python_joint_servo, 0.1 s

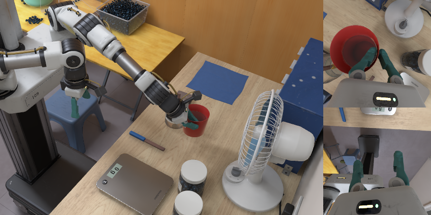R joints 65 55 103 108 127 -89 -151, 420 -151 282, 0 1 -100, 30 -95 0, 72. L joints -29 65 -27 51 -15 40 54, 706 79 156, 58 36 -73, 41 -91 -12, 3. Torso joints 748. Camera 998 -701 1069, -33 61 -72, 85 52 5
right.servo_j([1.138, 0.956, 1.791, 1.891, 2.217, -1.551, -2.631])
right.gripper.move(0.072)
left.servo_j([-0.513, 1.133, -0.464, 0.891, -0.268, 0.707, 0.950])
left.gripper.move(0.003)
torso.move(0.748)

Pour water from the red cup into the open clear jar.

right.servo_j([1.139, 0.957, 1.792, 1.893, 2.216, -1.550, -2.630])
left.servo_j([-0.561, 1.101, -0.496, 0.915, -0.243, 0.773, 1.080])
left.gripper.move(0.000)
